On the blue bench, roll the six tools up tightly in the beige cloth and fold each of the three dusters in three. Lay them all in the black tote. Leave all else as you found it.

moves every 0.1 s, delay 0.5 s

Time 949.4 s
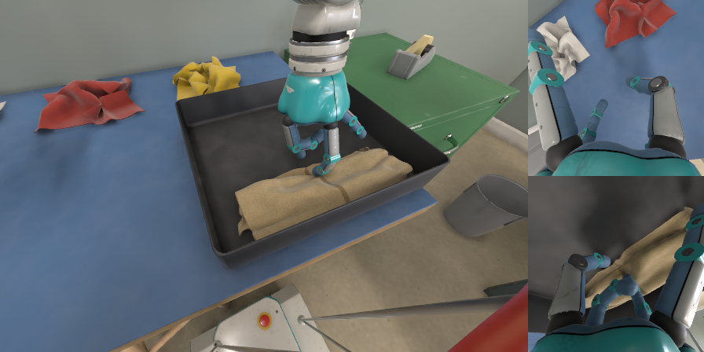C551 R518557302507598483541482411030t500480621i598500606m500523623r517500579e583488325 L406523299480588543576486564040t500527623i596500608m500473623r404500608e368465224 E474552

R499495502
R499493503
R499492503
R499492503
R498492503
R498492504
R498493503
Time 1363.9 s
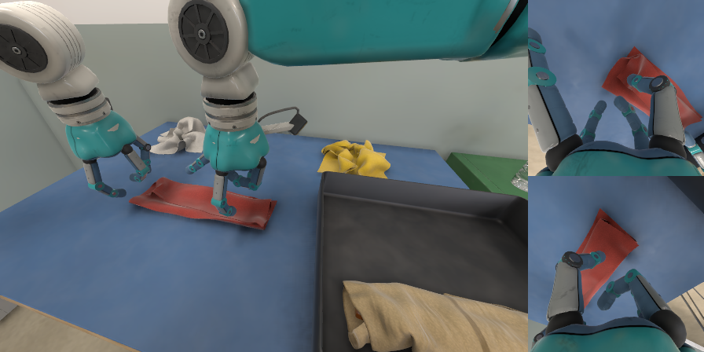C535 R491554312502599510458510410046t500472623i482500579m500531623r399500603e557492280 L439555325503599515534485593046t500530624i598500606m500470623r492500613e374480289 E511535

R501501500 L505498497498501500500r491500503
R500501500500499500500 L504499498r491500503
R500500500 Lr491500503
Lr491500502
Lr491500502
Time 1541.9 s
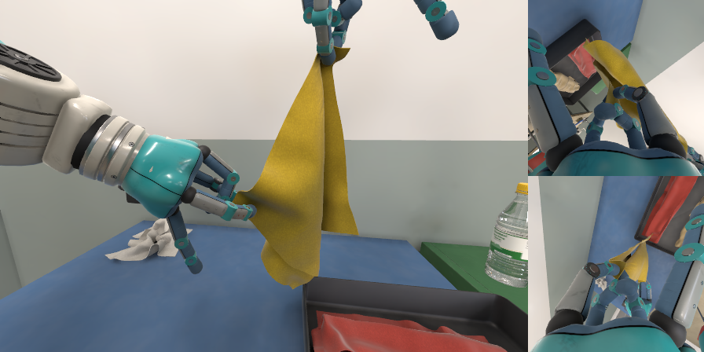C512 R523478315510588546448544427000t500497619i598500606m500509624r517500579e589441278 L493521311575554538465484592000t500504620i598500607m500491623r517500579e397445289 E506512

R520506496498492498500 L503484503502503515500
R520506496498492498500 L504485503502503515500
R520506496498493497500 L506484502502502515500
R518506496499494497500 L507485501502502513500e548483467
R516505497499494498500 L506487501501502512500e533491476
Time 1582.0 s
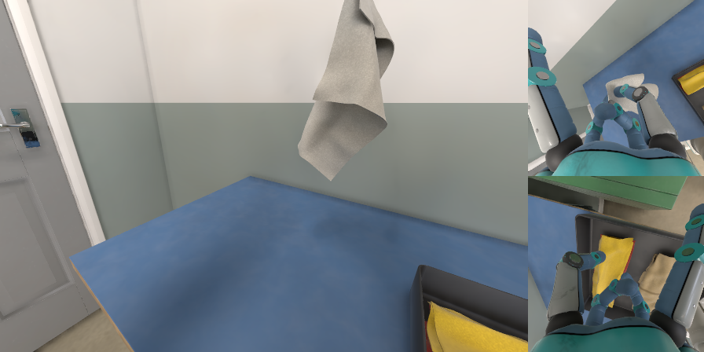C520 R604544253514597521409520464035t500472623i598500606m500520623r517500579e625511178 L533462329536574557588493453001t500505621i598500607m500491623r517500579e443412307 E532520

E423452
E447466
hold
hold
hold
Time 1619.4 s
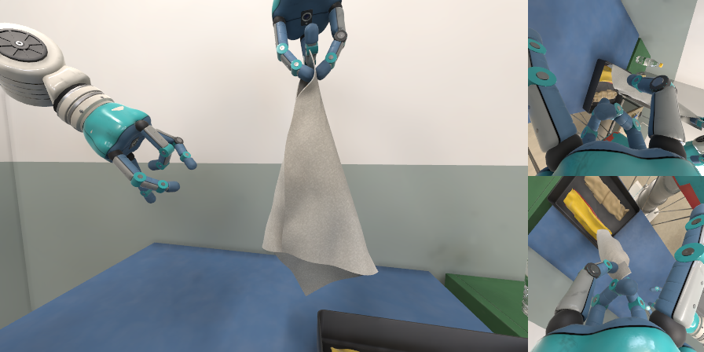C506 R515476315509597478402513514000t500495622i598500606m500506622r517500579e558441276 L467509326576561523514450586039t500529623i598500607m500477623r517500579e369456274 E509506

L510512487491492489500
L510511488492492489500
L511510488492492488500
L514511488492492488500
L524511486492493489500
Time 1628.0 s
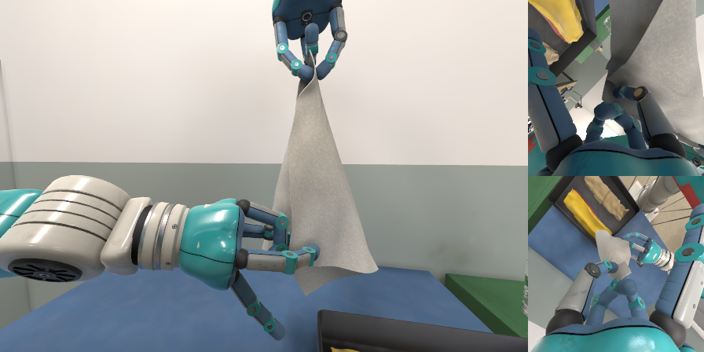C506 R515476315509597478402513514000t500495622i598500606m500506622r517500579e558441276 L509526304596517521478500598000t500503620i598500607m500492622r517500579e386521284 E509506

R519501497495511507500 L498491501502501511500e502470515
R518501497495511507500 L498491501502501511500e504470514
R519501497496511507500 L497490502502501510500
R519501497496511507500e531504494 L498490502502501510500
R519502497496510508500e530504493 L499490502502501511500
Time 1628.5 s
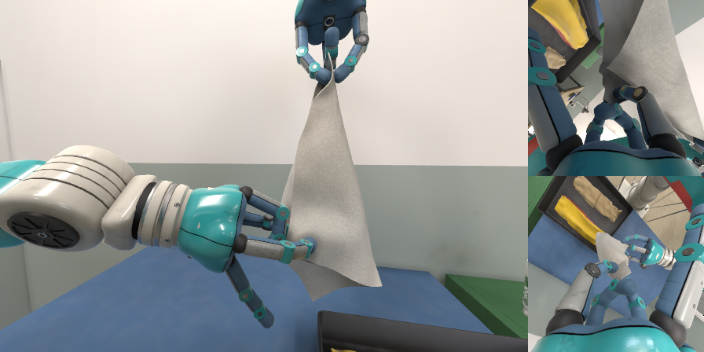C506 R527475315495596471404504528000t500495622i598500606m500506622r517500579e576440279 L513521306593530522478494597000t500503620i598500607m500492622r517500579e391508290 E509506

R519502497496510507500 L500490502502500511500
R520503497495511507500 L501490502502500510500
R519503497496511507500 L502490502502501510500
R519503497496511507500 L503490502502501510500
R518502497496511507500 L503491501502501511500
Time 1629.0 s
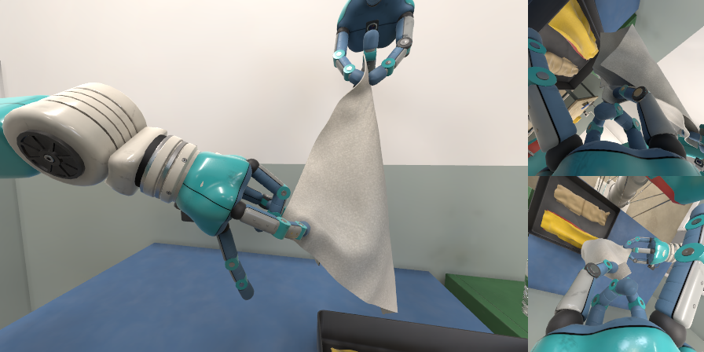C506 R532479313475591467413494548000t500495622i598500606m500506622r517500579e588445274 L507519306586547521483487598000t500503620i598500607m500492622r517500579e389494296 E509506

R518503497496511508500 L504491501502500511500
R518504497496510508500 L505490502502500510500
R518504497495510507500 L506491502502501510500
R517504497495511507500 L507490502502501510500
R517504497496511507500 L508489502502500510500
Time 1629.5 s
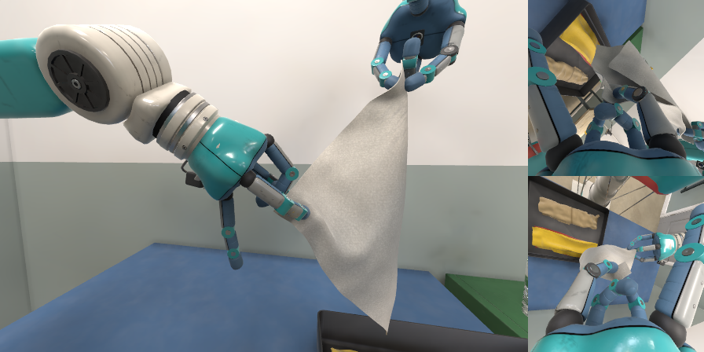C506 R542481312456583467426487566000t500495622i598500606m500506622r517500579e603450270 L508514307575562522487480597000t500503620i598500607m500492622r517500579e396480301 E509506

R518504497496511507500e522515485 L509490502502500510500
R518504497496511507500e522519485 L508490502503501511500
R517505497496511507500e521520485 L508490502502501511500
R516504497496510508500e519519484 L508491502502500510500
R515504497496510508500e517519485 L508491502502500510500
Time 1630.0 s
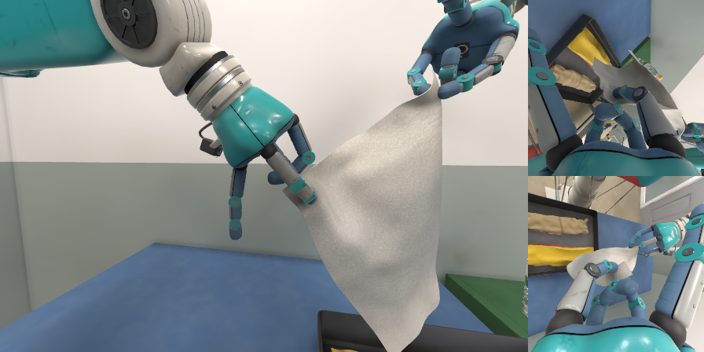C506 R552484311438573472444484581000t500495622i598500606m500506622r517500579e616456262 L511510309562575524492475597000t500503620i598500607m500492622r517500579e407469304 E509506

R514504497495511507500e516519484 L509491502502501510500
R515505497495511507500e515517483 L510490503503501510500
R517506497496511507500e515518481 L511491503503500510500
R517507496496511507500e514518481 L512490503502500510500
R517508496496511508500e513519481 L512490503502501510500
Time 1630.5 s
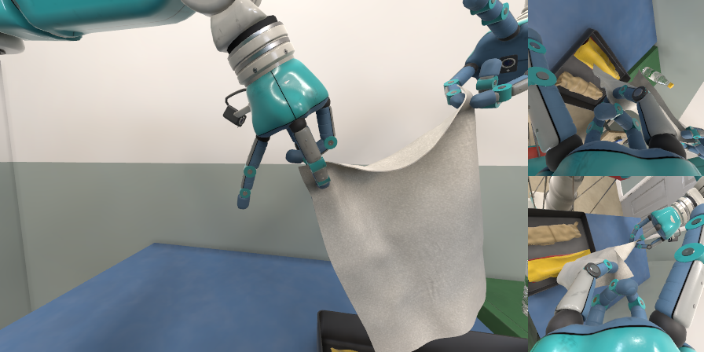C506 R560487310423561481464484592000t500495622i598500606m500506622r517500579e627466254 L516506310546585527499471596000t500503620i598500607m500492622r517500579e420460304 E509506

R517507497496511508500e512518480 L512491503502501510500
R517507497496510507500e510515481 L513491503502500510500
R516508496496510507500e510513480 L513492503502500510500
R515507497496511507500e508514479 L513492503502501510500
R513506497496510507500e507515480 L512492502503501509500
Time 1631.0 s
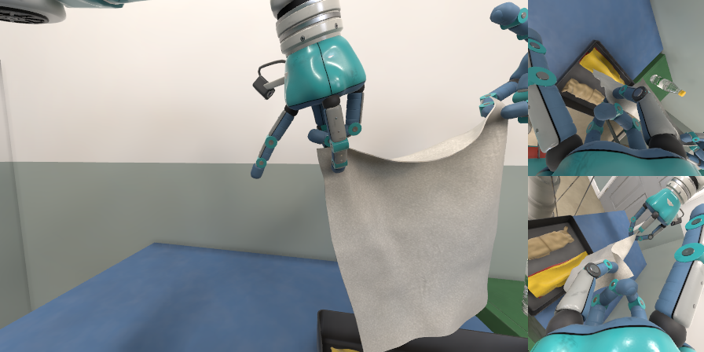C506 R569491309413549494487489598000t500495622i598500606m500506622r517500579e635476243 L522501313529591529506467594000t500503620i598500607m500492622r517500579e434452302 E509506

R511505497496509506500e505514485 L510493502502500508500
R508504498497507505500e504510486 L507495502501500507500
R506503498498505504500e503506490 L505496501501500505500
Re501505496
hold
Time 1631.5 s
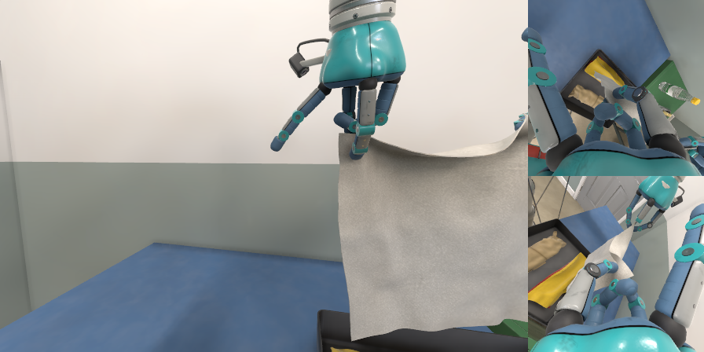C506 R578495308407536509508496600000t500495622i598500606m500506622r517500579e640484232 L528497315512594533514466593000t500503620i598500607m500492622r517500579e450448298 E509506

L500499499
hold
hold
hold
hold
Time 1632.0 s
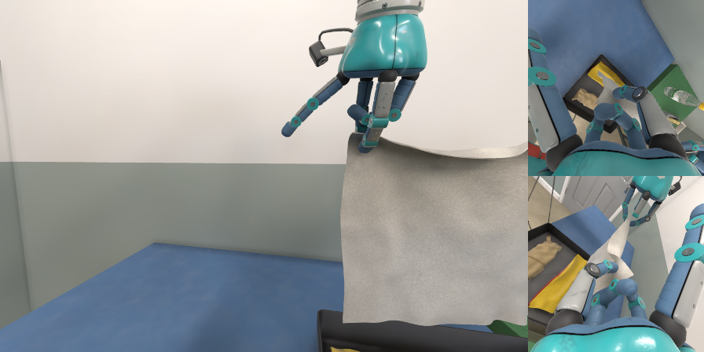C506 R580497307406531515516500599000t500495622i598500606m500506622r517500579e641488228 L530496315505594534516466593000t500503620i598500607m500492622r517500579e456447295 E509506

hold
E497501
E479505
E448512
E416520
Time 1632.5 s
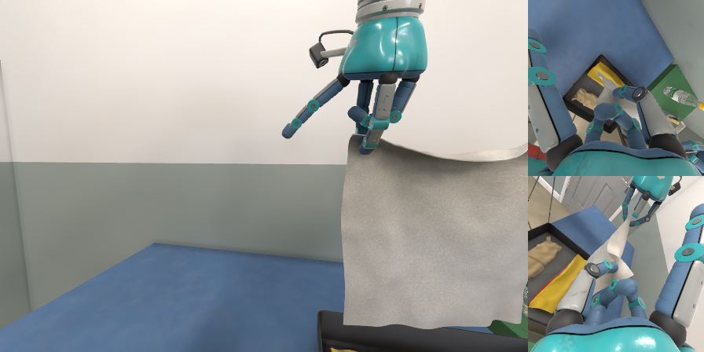C506 R580497307406531515516500599000t500495622i598500606m500506622r517500579e641488228 L531497315505594534516466593000t500503620i598500607m500492622r517500579e456448295 E509506

E394525
E390526
E405522
E437514
hold
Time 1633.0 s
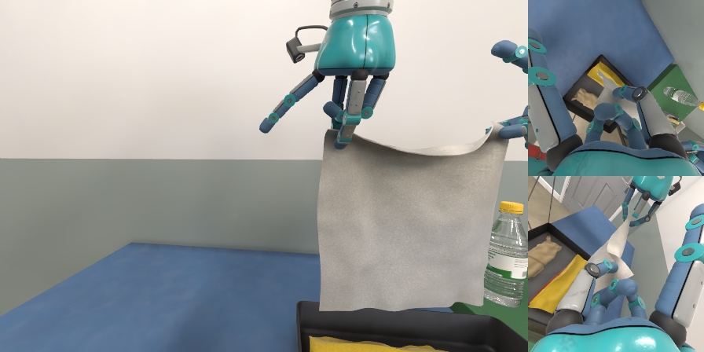C506 R577494313405531507507500600000t500495622i598500606m500506622r517500579e644484240 L526493317502594534508466594000t500503620i598500607m500492622r517500579e454444291 E498508

hold
hold
hold
hold
hold
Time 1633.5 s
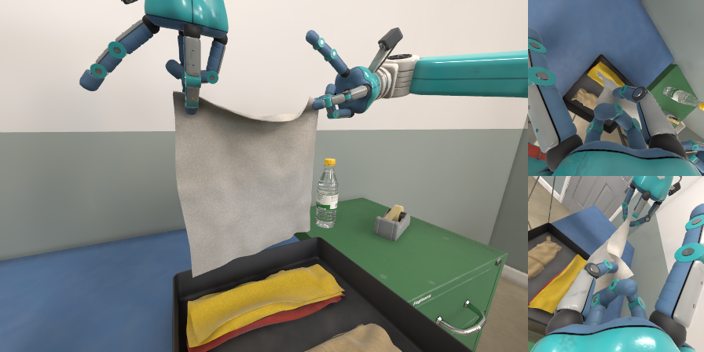C514 R522492338415531459456500590000t500495622i598500606m500506622r517500579e617483308 L476491316485594531460466585000t500503620i598500607m500492622r517500579e427442257 E472514

R501502499501500501500 L499501500
R501505500502500503500 L498505500
R500509500502499504500e499518499 L497509501
R500512500502499505500e498524499 L497511502
R501514500502499505500e497527498 L496513502
R502513500503498506500e497525497 L496513501
R501512500503499506500e497521497 L497511501
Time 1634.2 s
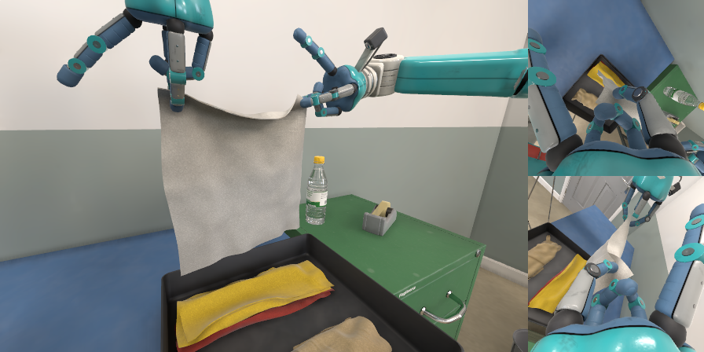C515 R519494340416531455452498588000t500495622i598500606m500506622r517500579e615484314 L474493317484594530456466583000t500503620i598500607m500492622r517500579e427444255 E471514

R500511500503499504500e497518497 L497510501
R501508500502499503500e497515498 L498508501
R501505500501499503500e497512498 L498505500
Re498507499
L500499499
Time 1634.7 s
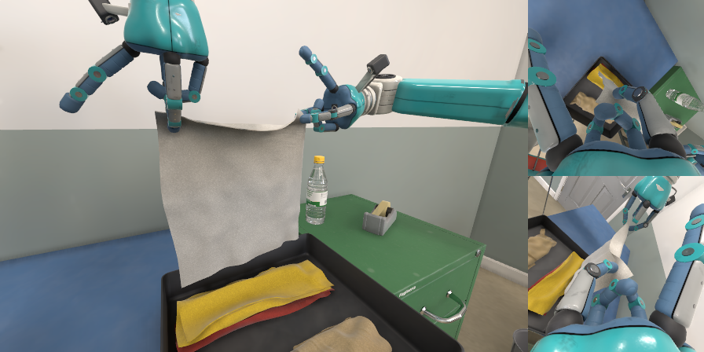C515 R519501341415525454450489586000t500495622i598500606m500506622r517500579e614497313 L471500318484594530456466583000t500503620i598500607m500492622r517500579e425447256 E471514

hold
hold
hold
hold
hold
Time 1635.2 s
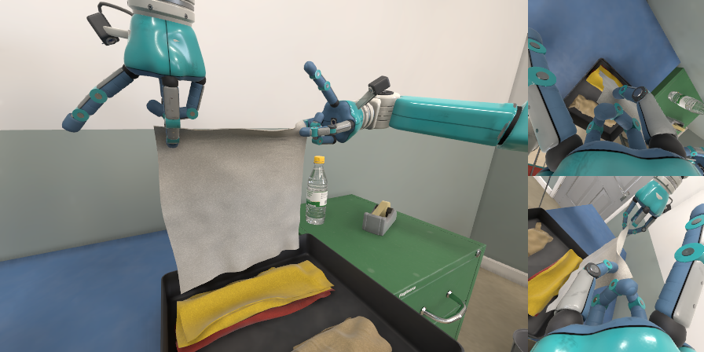C515 R519504341414522453450485585000t500495622i598500606m500506622r517500579e612503313 L470503319484594530456466583000t500503620i598500607m500492622r517500579e424449256 E471514

R500499499
hold
hold
hold
hold
hold
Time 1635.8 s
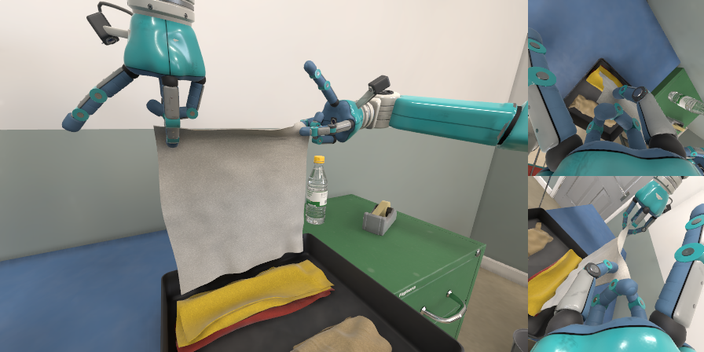C515 R519504341414522453450485585000t500495622i598500606m500506622r517500579e612502313 L470503319484594530456466583000t500503620i598500607m500492622r517500579e424449257 E471514

hold
hold
hold
hold
hold
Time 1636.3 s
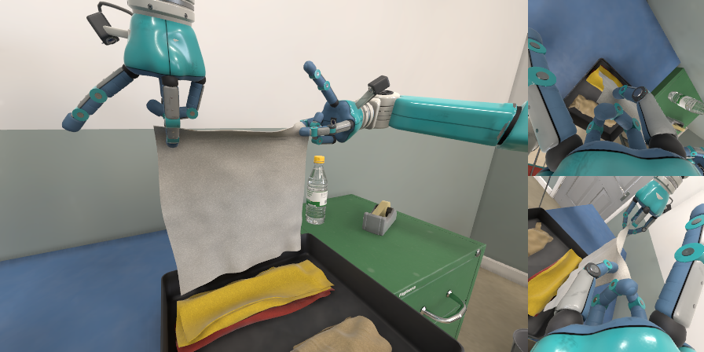C515 R519504341414522453450485585000t500495622i598500606m500506622r517500579e612502313 L470503319484594530456466583000t500503620i598500607m500492622r517500579e424449257 E471514

R501502498501500500500 L501502498
R502507497502500501500e500510496 L502507497
R503511496503500502500e499517494 L503511495
R504515494504499502500 L504514493
R505514491504499502500 L505513490
R506512489503499502500 L506511487
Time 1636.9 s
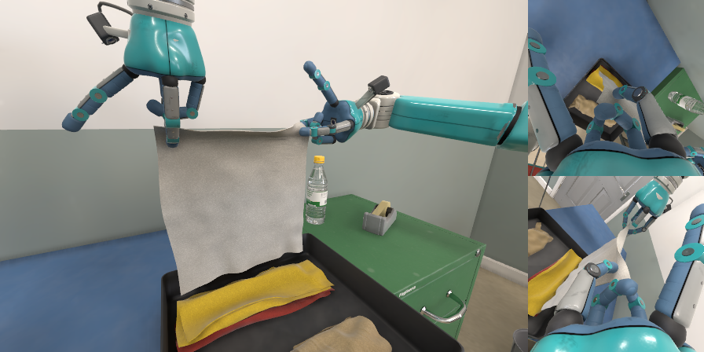C515 R519505341414522453450485585000t500495622i598500606m500506622r517500579e612503312 L471504318484594530456466583000t500503620i598500607m500492622r517500579e424449257 E471514

R507512488503499501500 L506511486
R507512488503500501500 L506512487
R507511488502500501500 L507512487499501499500
R507511488 L507511487
R507512487501500501500 L507510488499500500500
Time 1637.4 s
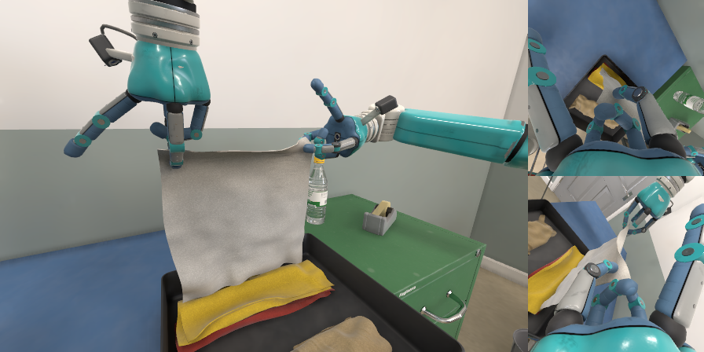C515 R521512337414522453449478583000t500495622i598500606m500506622r517500579e614509308 L473511314483594530456466583000t500503620i598500607m500492622r517500579e423452257 E471514

R507512488 L507511487
R507511488501499500500 L507512487499500499500
R506511488501499500500 L506512487
R506511488501500501500 L506511487499500499500
R507512488501500501500 L507511487e504503502
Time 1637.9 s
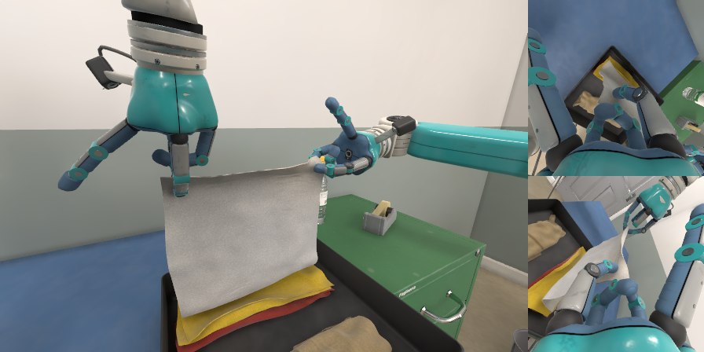C515 R524520330414522454449474582000t500495622i598500606m500506622r517500579e619513302 L476518308484594529457467584000t500503620i598500607m500492622r517500579e423454258 E471514

R506511489 L507510488499500500500e504503502
R505509490501500500500 L505508490499500500500e504503502
R504507492 L503507492
R504505494 L503504494499500499500
L502501496
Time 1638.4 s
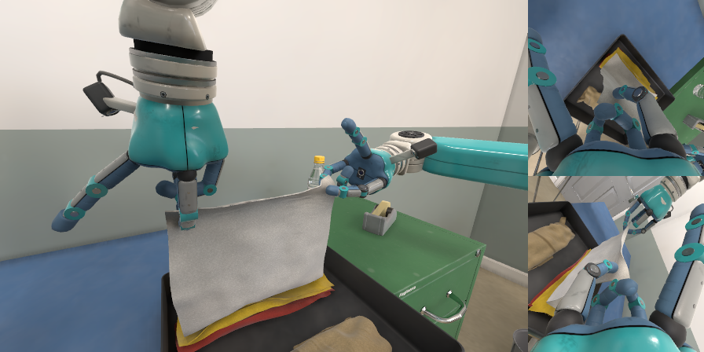C515 R528527323414522454449472581000t500495622i598500606m500506622r517500579e623515296 L481526300485595527456469584000t500503620i598500607m500492622r517500579e424457259 E471514

L501500498500500500500
hold
hold
hold
hold
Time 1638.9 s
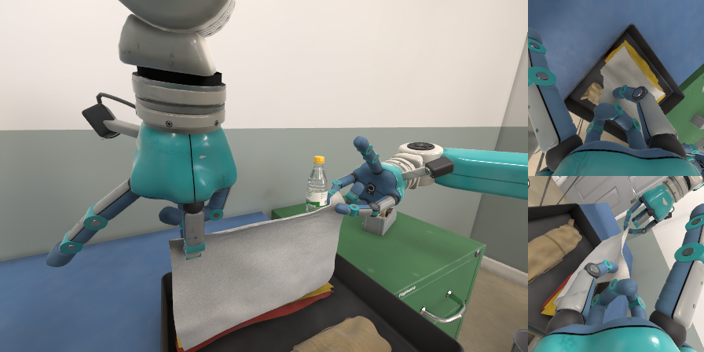C515 R530531320414522454449471581000t500495622i598500606m500506622r517500579e625516293 L482529297486596526456471585000t500503620i598500607m500492622r517500579e425458260 E471514

hold
R500499500 L500499500
R499500502499500500500 L498500503
R497502505497501499500 L496502506
R494505509495501497500 L494504510
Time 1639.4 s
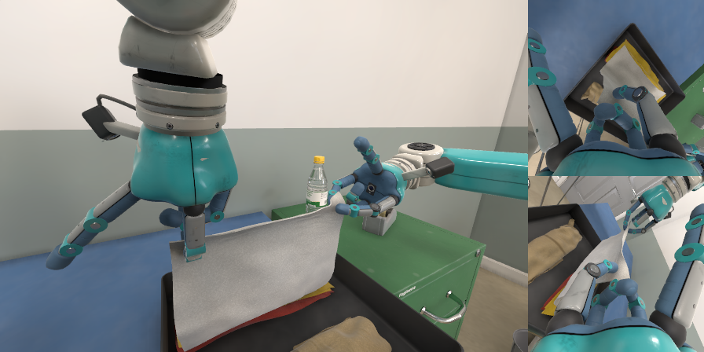C515 R530531321414522454449471581000t500495622i598500606m500506622r517500579e625516293 L482529297486596526456471585000t500503620i598500607m500492622r517500579e425458260 E471514

R493507513495501497500 L493506513
R493508513497501497500 L494508513
R494510512499501496500 L494510511
R494510511500501495500 L494511510
R493510510501501496500e491499510 L494511511
R494511511501500496500e490499510 L494511511
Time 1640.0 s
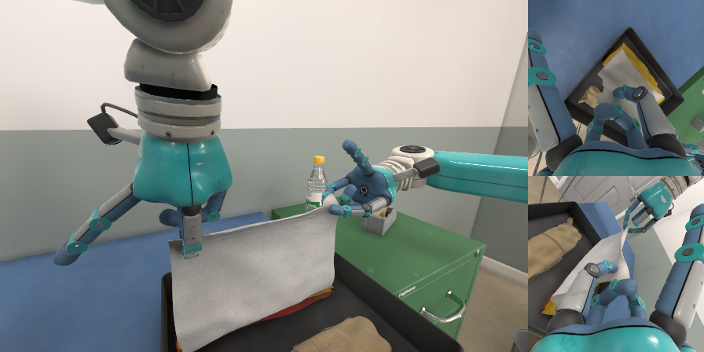C515 R527533325414522453449478583000t500495622i598500606m500506622r517500579e621518296 L480532302486596526456471585000t500503620i598500607m500492622r517500579e424461260 E471514

R494511511501500496500e489501509 L494511511
R494510510501501497500e490502508 L494511511
R494510510501501497500 L494511510
R494511511501500496500 L494511510
R493510511501500496500 L494511511
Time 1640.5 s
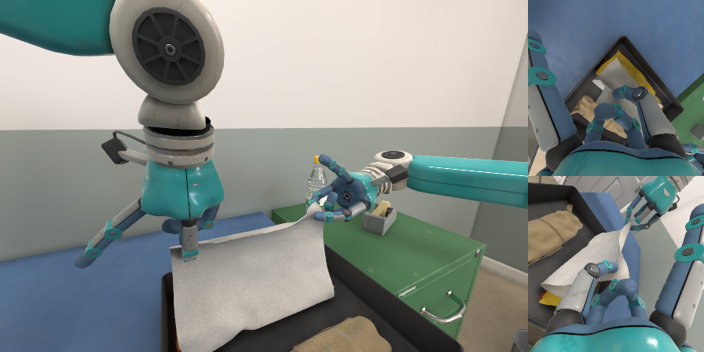C515 R524541332416529454448483584000t500495622i598500606m500506622r517500579e616518301 L476539309486596526456471585000t500503620i598500607m500492622r517500579e424466261 E471514

R493510511501501496500 L494511511
R494511511501501496500 L495511511
R495510510501500497500 L495510510
R495508509501500497500 L495509508
R496506506501500498500 L496506506
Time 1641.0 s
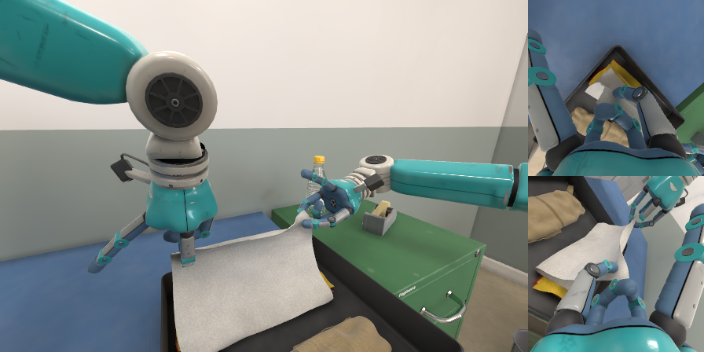C515 R520547338418535455448485584000t500495622i598500606m500506622r517500579e609519306 L472546315486596526456471585000t500503620i598500607m500492622r517500579e424471261 E471514

R497503504501500499500 L498504504
R499501502
L500499500
hold
hold
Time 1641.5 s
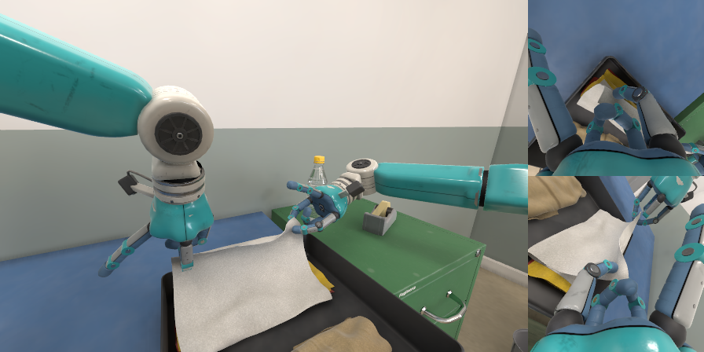C515 R517553343420540456447486584000t500495622i598500606m500506622r517500579e603520309 L469551320486596526456471585000t500503620i598500607m500492622r517500579e425476262 E471514

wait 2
E500502
E500517
E500539
E500556
E500553
hold
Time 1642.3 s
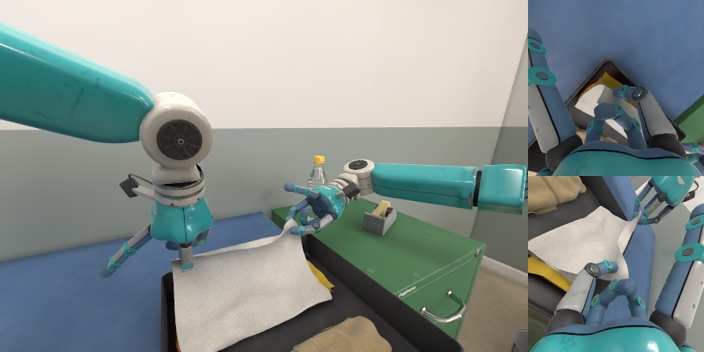C515 R517553344420541456447486584000t500495622i598500606m500506622r517500579e602520310 L469552321486596526456470585000t500503620i598500607m500492622r517500579e426477262 E471514

hold
hold
hold
hold
hold
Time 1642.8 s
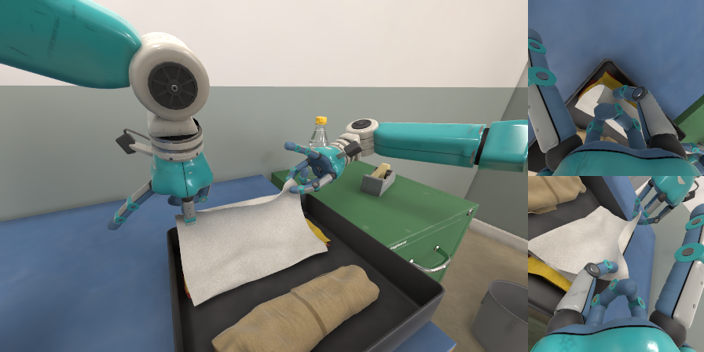C524 R517550343420541456447486584000t500495622i598500606m500506622r517500579e602517309 L469548319486596526455470584000t500503620i598500607m500492622r517500579e426473260 E471527

hold
R501502498500500498500 L501501499
R502505497501499495500 L501504498
R502506495503497495500 L502506495
R502506494505495495500 L503507494
R503504493507493496500 L505506492
R504503493508491498500 L505505491
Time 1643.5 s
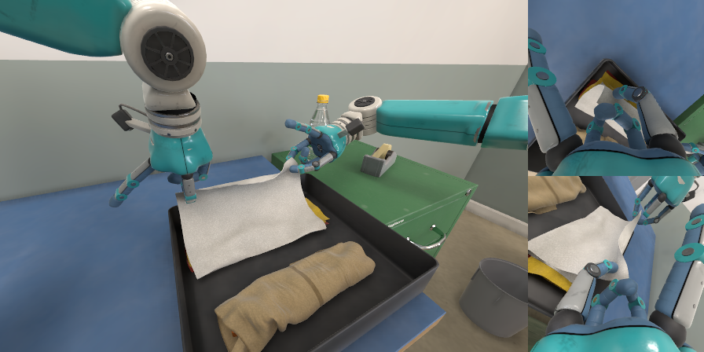C529 R516549343421542456447487584000t500495622i598500606m500506622r517500579e601515309 L468547320486596526456470585000t500503620i598500607m500492622r517500579e424471261 E471528

R504503492509490499500 L505505490
R504502491508490500500 L505504490e501498500
R504502492507489500500 L505504490
R504502492505488500500 L505504490
R504503492504488500500 L505504490
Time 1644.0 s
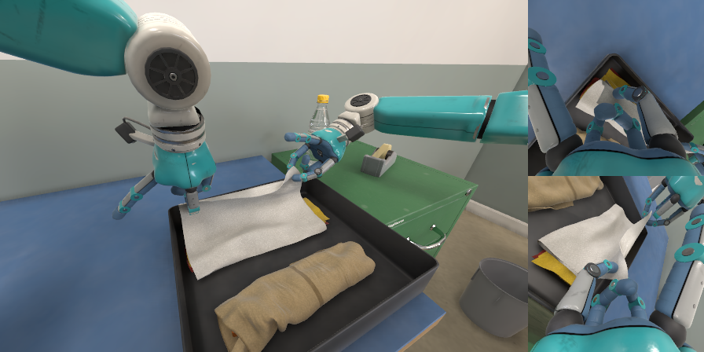C529 R517552340429552453437483576000t500495622i598500606m500506622r517500579e601513310 L469550317486595526456470585000t500503620i598500607m500492622r517500579e424473261 E471528

R504503491504488500500 L505504490
R504502491504488500500 L506504490
R504502491504487499500 L505504490
R504503491503487497500 L505504490
R504503491502488497500 L505504490
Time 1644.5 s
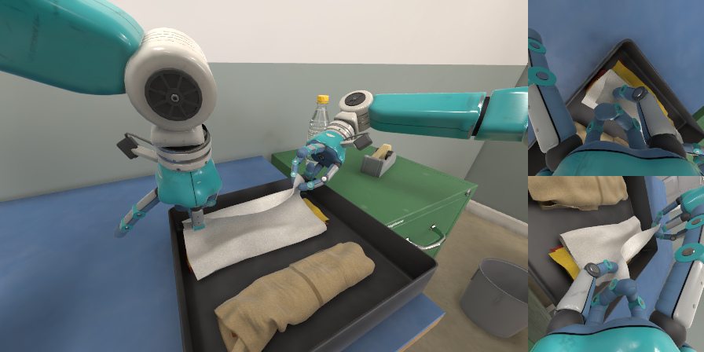C529 R519554336440558445423475558000t500495622i598500606m500506622r517500579e599512311 L472554312486596526456470585000t500503620i598500607m500492622r517500579e424474262 E471528

R504502491501489497500 L505504491
R504502492501490497500 L505503492
R503501493501492497500 L504502494
R502501495501494498500 L502501495
L501500497
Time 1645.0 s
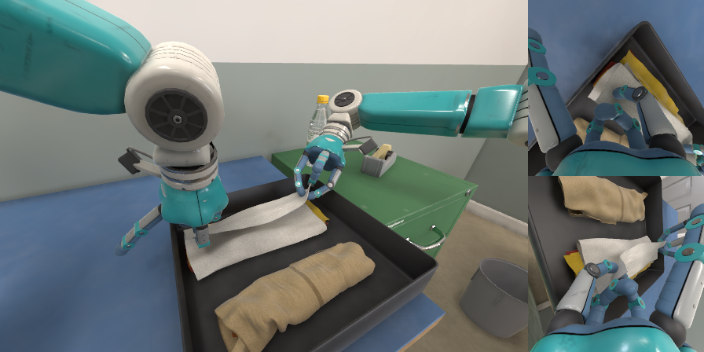C529 R522557330457563435410475535000t500495622i598500606m500506622r517500579e595512314 L475557306486596526456470585000t500503620i598500607m500492622r517500579e425475262 E471528

hold
hold
hold
Lt500507501m500496500
hold
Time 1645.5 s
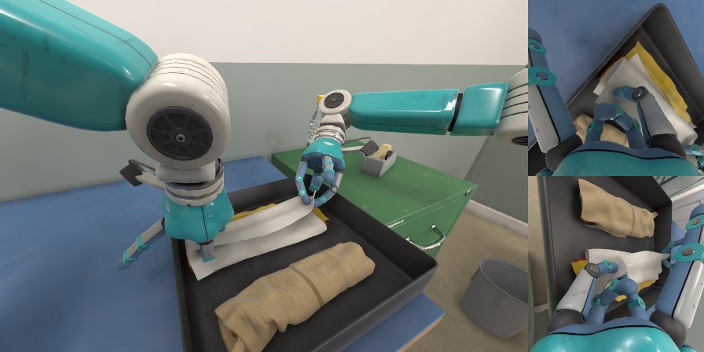C529 R523558328467566432405478524000t500495622i598500606m500506622r517500579e593511315 L476559304486596526456470585000t500503620i598500607m500492622r517500579e426476262 E471528

Lt500507501
Lt500507501m500496500
Lt500507501m500496500
Lt500507501m500496500
Lt500507500m500495500
Lm500495501
Lm500494501
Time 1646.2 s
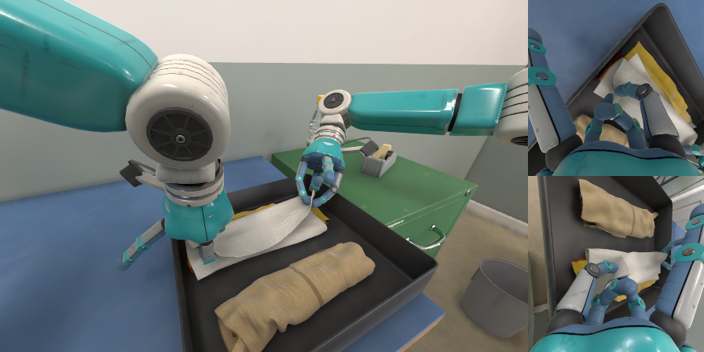C529 R523558328467566432406478524000t500495622i598500606m500506622r517500579e593511315 L476559304486596526456471585008t500510620i598500607m500489622r517500579e426476262 E471528

Lt500499499
Lt500498498
hold
Rt500493501m500504500 Lt500500499
Lt500502502
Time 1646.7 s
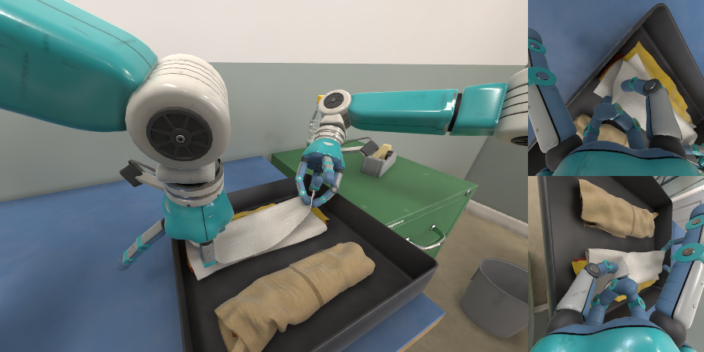C529 R523558328467565432406478524000t500495622i598500606m500506622r517500579e593511315 L476559304486596526456471585024t500520621i598500607m500482623r517500579e426476262 E471528

Rt500493501m500504500 Lt500503503
Rt500493501m500504500 Lt500504503
Rt500493501m500504500
Rm500504500
Rt500497500m500505500 Lt500501501
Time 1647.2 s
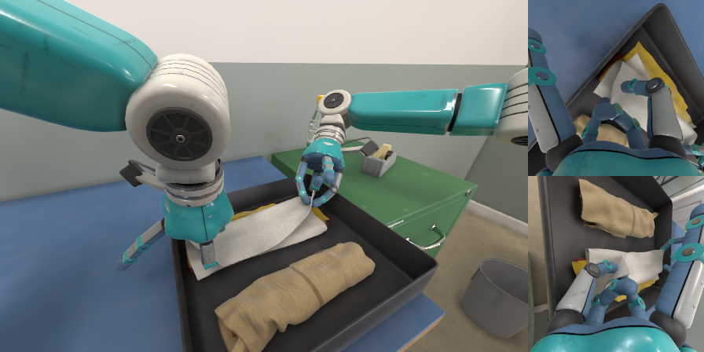C529 R523558328467565432406478524002t500492622i598500606m500508622r517500579e593511315 L476559304486596526456471585026t500518619i598500607m500479623r517500579e426476262 E471528

Rt500500499m500505501
Rm500506501
Rt500501499m500506501
Rt500502499m500506501
Rt500502498
